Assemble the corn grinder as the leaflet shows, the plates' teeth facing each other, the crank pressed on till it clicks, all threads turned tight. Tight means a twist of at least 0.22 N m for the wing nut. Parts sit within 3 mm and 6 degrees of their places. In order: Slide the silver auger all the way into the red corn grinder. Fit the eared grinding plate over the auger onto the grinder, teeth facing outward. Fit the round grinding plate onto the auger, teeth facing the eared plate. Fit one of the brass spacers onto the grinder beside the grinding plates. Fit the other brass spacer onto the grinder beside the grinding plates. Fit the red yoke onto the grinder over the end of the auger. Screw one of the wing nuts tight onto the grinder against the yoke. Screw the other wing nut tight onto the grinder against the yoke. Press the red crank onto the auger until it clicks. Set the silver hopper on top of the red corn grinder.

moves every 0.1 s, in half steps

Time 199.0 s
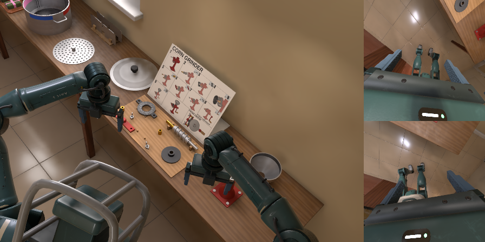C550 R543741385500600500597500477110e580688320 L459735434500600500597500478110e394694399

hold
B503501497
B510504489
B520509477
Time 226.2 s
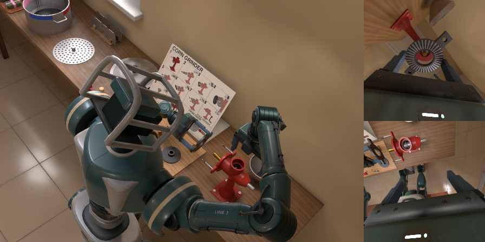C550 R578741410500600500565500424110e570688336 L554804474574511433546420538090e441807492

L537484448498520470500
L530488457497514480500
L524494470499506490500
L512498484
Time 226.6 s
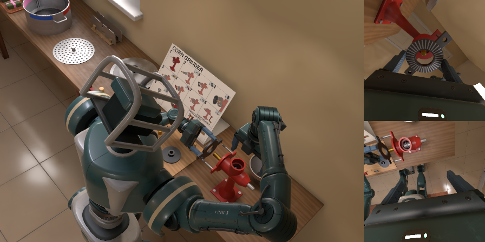C550 R578741410500600500565500424110e570688336 L561802465567499426536413534090e451810486

hold
L500498500500500500500
hold
hold
L499498496
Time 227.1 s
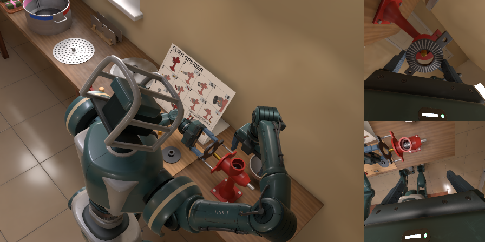C550 R578741410500600500565500424110e570688336 L561802464567499426536413534090e452810486

L499496494500498500500
L503496491
L507498491
L510498488
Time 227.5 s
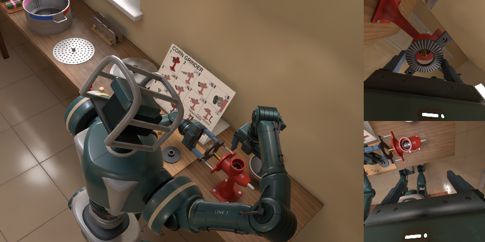C550 R578741410500600500565500424110e570688336 L562802463568499427536413534090e452810485

L510500486
L507500491
hold
L500498500
L500498500
L504498497
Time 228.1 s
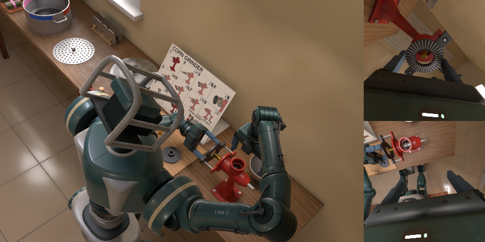C550 R578741410500600500565500424110e570688336 L564802461568499427536413534090e453810485

L516498484
L530500467
L539500460
L537500460
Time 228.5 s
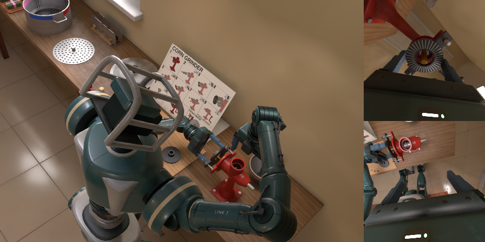C550 R578741410500600500565500424110e570688336 L569802455568499426536414535090e458811482

L526500472
L514500486500500500500
L505500495
hold
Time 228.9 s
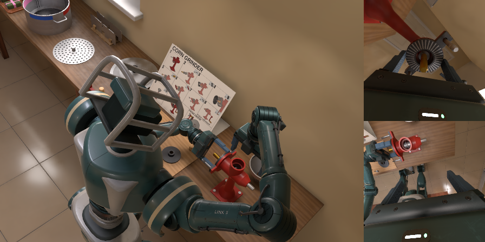C550 R578741411500600500565500424110e570688336 L572802452568500426537414534090e461811481

L504500497
hold
L504502497500500500512
L502500500
L500500502
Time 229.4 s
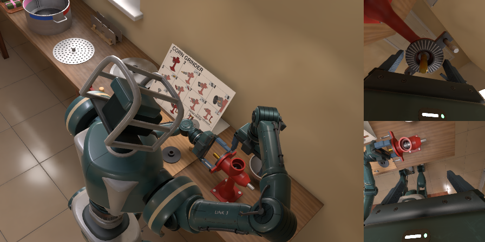C550 R578741410500600500565500424110e570688336 L573802451567500426537414534102e462811481

hold
hold
hold
hold
L474502528
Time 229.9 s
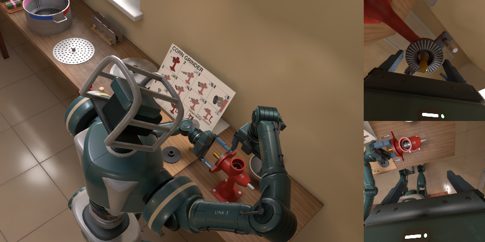C550 R578741410500600500565500424110e570688336 L573802452568500426537414534102e461811481

L450502556500500502460e452494529
L439504566505500505460e443488541
L444506557512500510460
L456512541519500517461
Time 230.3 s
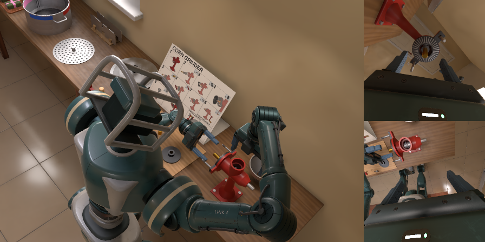C550 R578741410500600500565500424110e570688336 L561803464568506427540414531079e450809489

L466516527526500522500
L470518519528500526500
L468518519528500526500
L468518519528502526500
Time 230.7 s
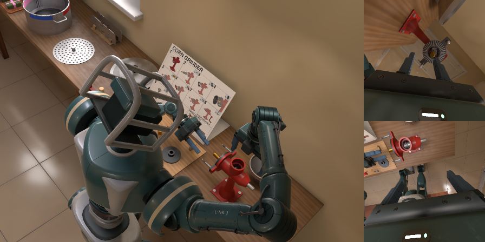C550 R578741410500600500565500424110e570688336 L554806469564532431556418514049e444802499

L468516519530502526500
L466516517530500526500
L466516517528500526500
L466518515528502526500
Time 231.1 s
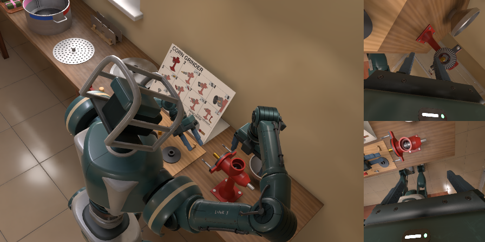C550 R578741410500600500565500424110e570688336 L547810473555558440571430497049e443795507

L466518515528502526500
L464518515528500526500
L464518515528500526500
L466522515530500526500
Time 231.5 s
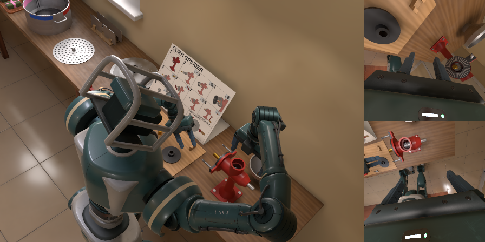C550 R578741410500600500565500424110e570688336 L539814476542579455583447484049e444790511

L468524513530500526500
L468524513528502526500
L468524513528502526500
L470524513528500526500
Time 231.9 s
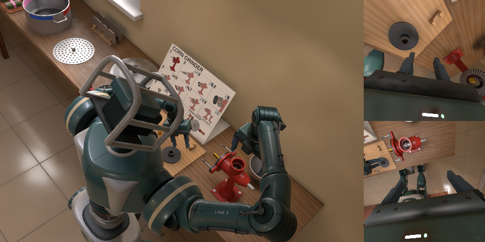C550 R578741410500600500565500424110e570688336 L532820479524593474591469474049e448787514

L472526512528500526500
L474528514528502528500
L476528514528500526500
L483528509521500519500
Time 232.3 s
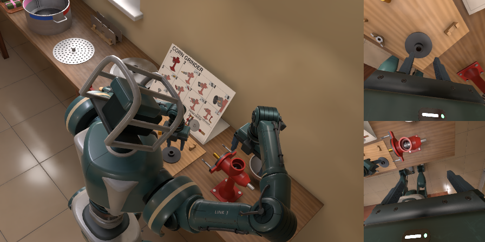C550 R578741410500600500565500424110e570688336 L526826481505600494595494470049e455786513

L491526505512500510500
L494516503
L496506501502500502500
hold
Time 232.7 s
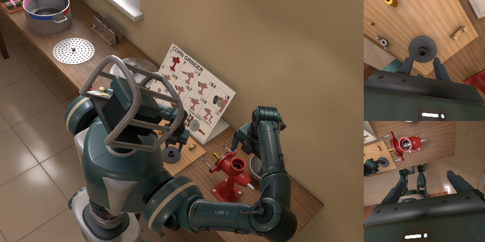C550 R578741410500600500565500424110e570688336 L525829482500600500595500470049e457787513

hold
hold
L496518501
L492538501
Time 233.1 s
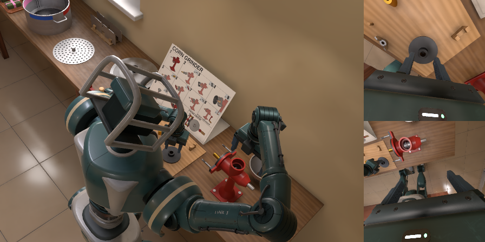C550 R578741410500600500565500424110e570688336 L524832482500600500595500470049e456787512

L492546501
L494542501
L498530500
L500516500
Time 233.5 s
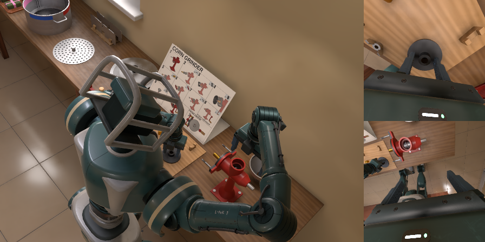C550 R578741410500600500565500424110e570688336 L523840483500600500595500470049e454790511

L500506500
hold
hold
L500500500500500500460
L500500500500500500460
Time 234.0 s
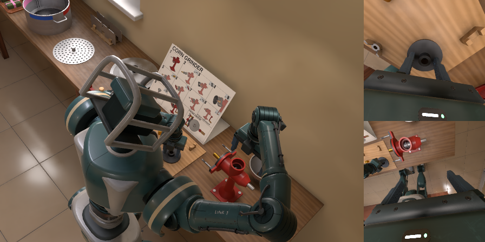C550 R578741410500600500565500424110e570688336 L523840483500600500595500470048e453790511

L500500500500500500460
L500500500500500500461
hold
hold
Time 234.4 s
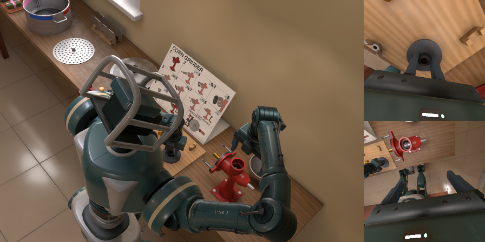C550 R578741410500600500565500424110e570688336 L523840482500600500595500470030e453790511

hold
hold
L506470497493500493500e494486511
L513444494484500486500
L523440491477500479500
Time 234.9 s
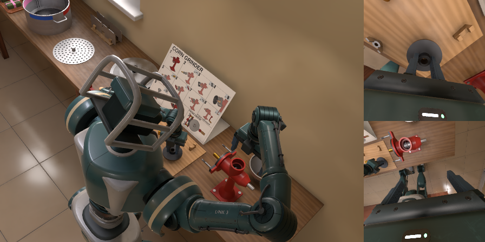C550 R578741410500600500565500424110e570688336 L525833482507599492595491470030e452788512

L523454489474500476500
L525462488472500474500
L527466490472500474500
L529466490472498474500
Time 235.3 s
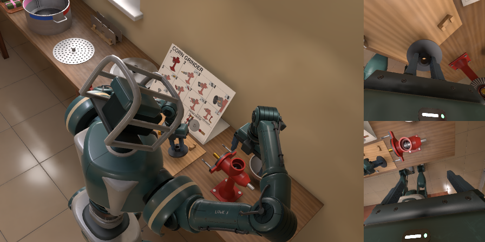C550 R578741410500600500565500424110e570688336 L531825479526592472591467474030e445787513

L529466490472498474500
L529468492472500476500
L533468491472500474500
L535470489472500474500
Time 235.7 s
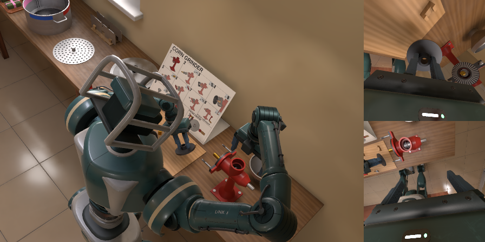C550 R578741410500600500565500424110e570688336 L537818477542578454582446484030e441788512

L535472489470498474500
L533472489470498474500
L534474487472500474500
L534474487472500474500
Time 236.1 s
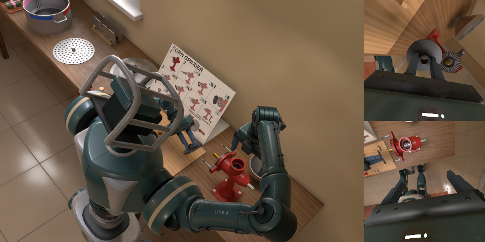C550 R578741410500600500565500424110e570688336 L545813475555557439570429498030e439793508

L534474485472500474500
L534476485472498474500
L534476483472498474500
L532476481472500474500
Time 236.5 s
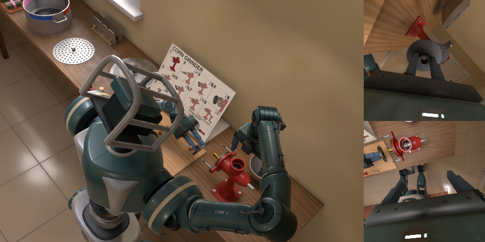C550 R578741410500600500565500424110e570688336 L552808471565531430555418515030e442799502

L532476481470500474500
L531476479470500474500
L531476479472498476500
L529482477481498483500
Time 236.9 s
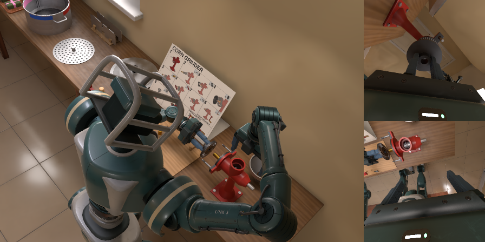C550 R578741410500600500565500424110e570688336 L559803467568504427540414533030e447807492

L523490476488500490500
L514494484
hold
hold
hold
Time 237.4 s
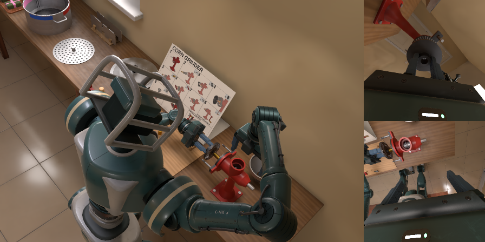C550 R578741410500600500565500424110e570688336 L561803465568500427537414535030e450808489

hold
L505498493
L510498486498502498500
L514498484
L512498486
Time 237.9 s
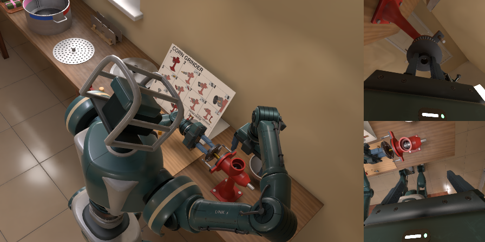C550 R578741410500600500565500424110e570688336 L563803463567499426537414535030e453809488

L507498491
hold
hold
hold
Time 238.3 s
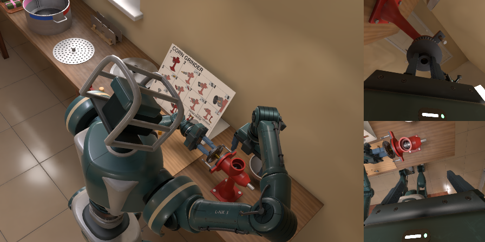C550 R578741410500600500565500424110e570688336 L564803461567499426537414535030e453809487

L511498490
L519498479
L522498474
L521498477
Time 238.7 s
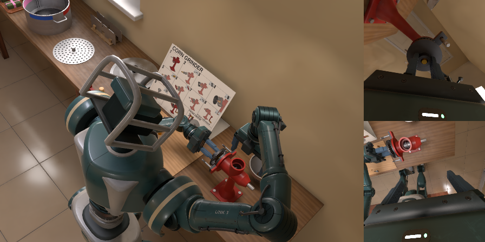C550 R578741410500600500565500424110e570688336 L568802457567499426537414535030e456809486

L517498481500500498500
L512498488
hold
L503500495
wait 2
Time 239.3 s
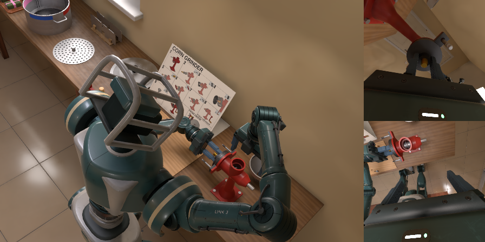C550 R578741411500600500565500424110e570688336 L570802455567499426537414535030e458809485

L502500500500500500511
L502500502
hold
hold
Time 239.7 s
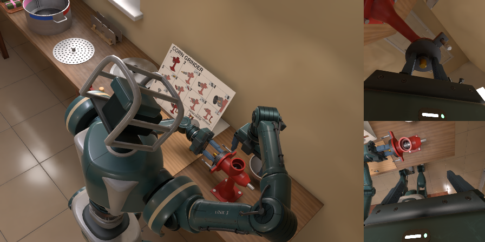C550 R578741410500600500565500424110e570688336 L570802455567499426537414535041e459809485

hold
L498502500
hold
L498502500
L498502500
L498502500
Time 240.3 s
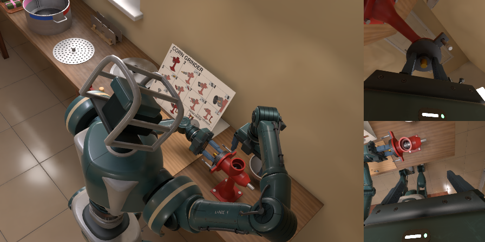C550 R578741410500600500565500424110e570688336 L570803456567499426537414535041e458809485

hold
hold
L476500528
L451500554502500502491
L442506561509500509500
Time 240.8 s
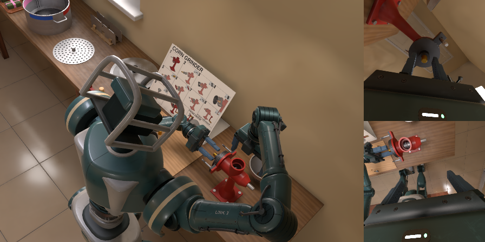C550 R578741410500600500565500424110e570688336 L564803461567500426538414534038e454809487

L447512554519500517500e450472556
L452514547526500522500
L458514543526500524500
L459516540528500524500
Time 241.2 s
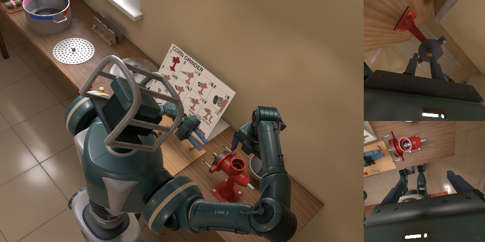C550 R578741410500600500565500424110e570688336 L554806472566522428551416520032e444802499

L459514540528502524500
L458514541528502526500
L456514541528500526500
L456512541528500526500
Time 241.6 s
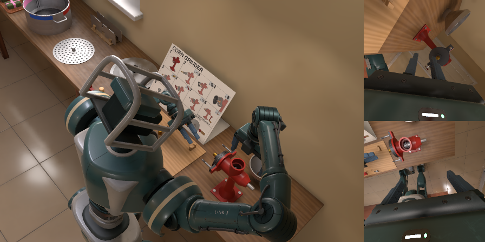C550 R578741410500600500565500424110e570688336 L545809480559549436566425503032e438793508

L456512543528500526500
L456512543528502526500
L456514541528502524500
L456514541528500524500
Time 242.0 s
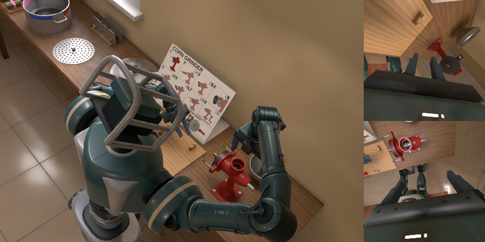C550 R578741410500600500565500424110e570688336 L535811489547572448579440488032e435785514

L454516541528500526500
L454516541528502526500
L454518541528502526500
L456522541528500524500
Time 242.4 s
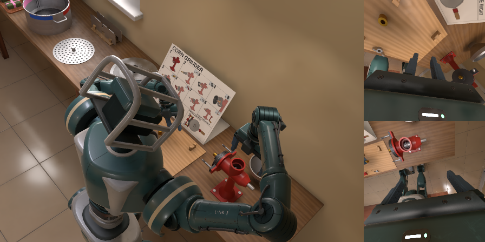C550 R578741410500600500565500424110e570688336 L525815498531588465589460477032e433779518

L457526539528500524500
L457528539528500526500
L459530538528502526500
L461532536528502526500
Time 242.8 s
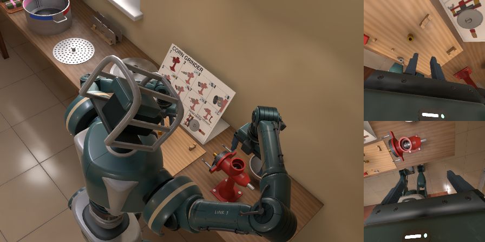C550 R578741410500600500565500424110e570688336 L516821507514598485594482471032e433776519

L462534532528500524500
L475532524521500517500
L486528512510500511500
L495518505
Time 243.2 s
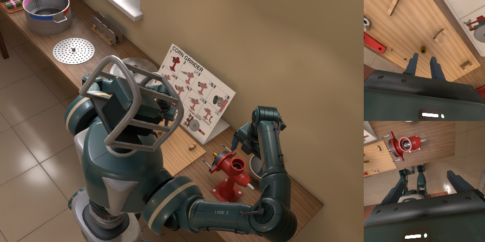C550 R578741410500600500565500424110e570688336 L510828512500600500595500470032e435777519

hold
hold
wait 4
L502498500
hold
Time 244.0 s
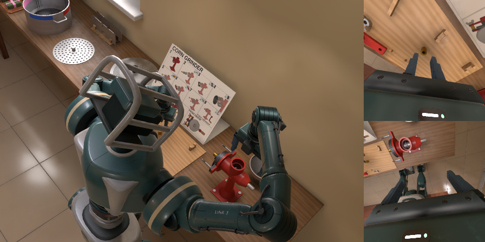C550 R578741410500600500565500424110e570688336 L510829512500600500595500470032e435777519

hold
hold
L498520502
L499540504
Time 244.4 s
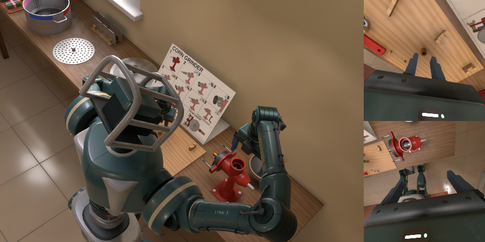C550 R578741410500600500565500424110e570688336 L510832512500600500595500470032e435777519

L498548502
L500544500
L500530500502500500500
L500516502
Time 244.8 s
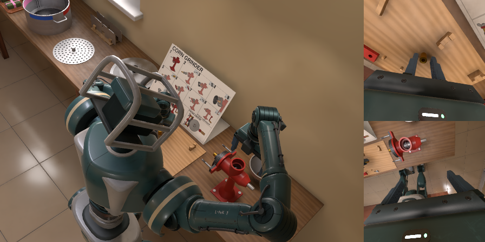C550 R578741410500600500565500424110e570688336 L510840513500600500595500470032e435780517

hold
hold
L500500498500500500468
hold
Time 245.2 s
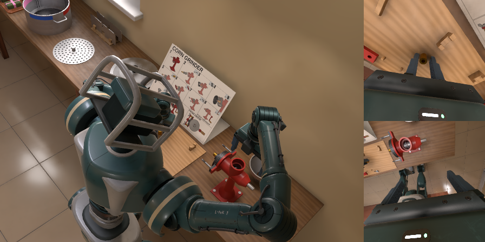C550 R578741410500600500565500424110e570688336 L510840513500600500595500470024e435781517

hold
hold
hold
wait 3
L509468495493500493500e495484509
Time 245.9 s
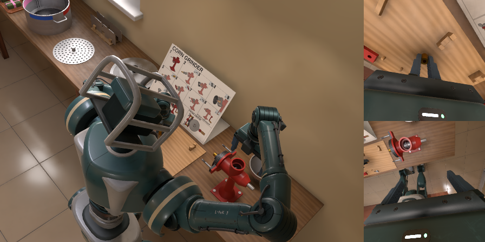C550 R578741410500600500565500424110e570688336 L510840513500600500595500470017e435781517

L523438489484500486500
L534438483477500481500
L541452476474500476500
L545460475472500474500
